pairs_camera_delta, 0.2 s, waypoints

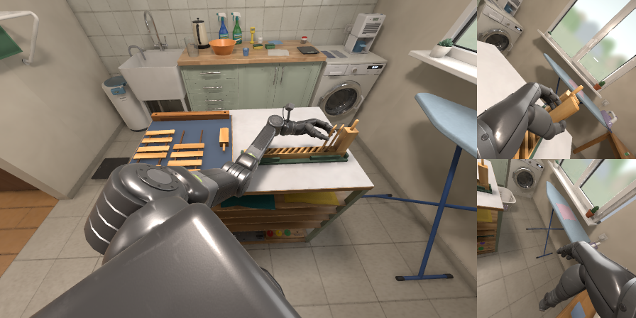R 532 283 32, 1 66 75, 74 -51 43, 96, tips 15 -12 123, 21 106 124, 4 106 125, -13 107 122, -28 104 102. L 367 -99 653, 75 57 -34, -65 57 -49, 30, tips 15 -24 124, 24 -69 126, 6 -69 125, -10 -43 56, -22 -42 51. Base. Head 48 48. Camera 1412, -2 -66 -75

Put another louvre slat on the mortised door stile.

R: position x=+0 y=+0 z=+0 thumb thumb_x=+0 thumb_y=+0 thumb_z=+0 | L: position x=+0 y=+0 z=+1 rotation rx=-0.1 ry=-0.1 rz=+0.0 grip=+3 thumb thumb_x=+0 thumb_y=+1 thumb_z=+0 index index_x=+0 index_y=-3 index_z=+0 middle middle_x=+0 middle_y=-3 middle_z=+0 ring ring_x=+0 ring_y=+1 ring_z=+1 little little_x=+0 little_y=+0 little_z=+0 | head pan=-0.1 tilt=+0.0
